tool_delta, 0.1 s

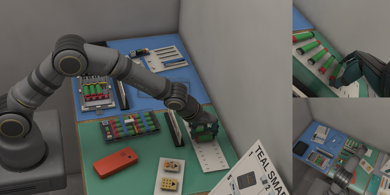R 190 1011 986, 0 100 0, 98 0 21, 39, tips 13 4 105, 13 75 106, 6 37 56. Base. Camera 1043, 1 66 75, 100 -1 0

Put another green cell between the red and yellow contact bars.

R510492463500500493485t500506500i500493500m500500499
